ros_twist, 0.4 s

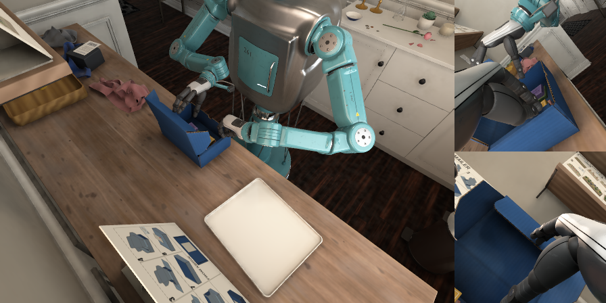R 478 -18 948, 71 15 -69, 67 14 73, 96, tips 15 -13 123, 21 106 124, 4 106 126. L 410 115 889, 5 -37 -93, -11 92 -38, 0, tips 13 -49 122, 21 -50 125, 4 -49 124. Base. Camera 836 536 1575, -43 -42 -80, -72 69 3

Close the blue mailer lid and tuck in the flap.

right_twist: {linear: {x: -0.018, y: -0.003, z: 0.044}, angular: {x: -0.05, y: 0.21, z: -0.01}}
right_gripper: {position: 0.096}
right_thumb: {thumb_x: 0.000, thumb_y: 0.000, thumb_z: 0.000}
right_index: {index_x: 0.000, index_y: 0.000, index_z: 0.000}
right_middle: {middle_x: 0.000, middle_y: 0.000, middle_z: 0.000}
left_twist: {linear: {x: 0.000, y: 0.000, z: 0.000}, angular: {x: 0.00, y: 0.00, z: 0.00}}
left_gripper: {position: 0.000}
left_thumb: {thumb_x: 0.000, thumb_y: 0.000, thumb_z: 0.000}
left_index: {index_x: 0.000, index_y: 0.000, index_z: 0.000}
left_middle: {middle_x: 0.000, middle_y: 0.000, middle_z: 0.000}
cmd_vel: {linear: {x: 0.000, y: 0.000}, angular: {z: 0.000}}
